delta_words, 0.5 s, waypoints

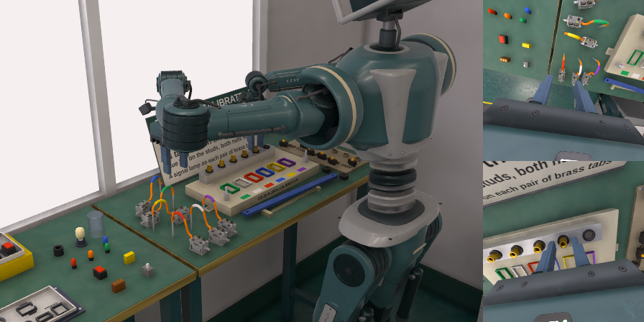R 46 769 1790, 0 100 0, 70 0 71, 31. L -163 636 1351, -1 100 -1, 69 1 72, 42. Base. Camera 849, 0 42 91, 100 0 0

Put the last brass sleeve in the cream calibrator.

R right 70 up 31 away 49 cw 1 L right 0 tipaway 0 B500500500
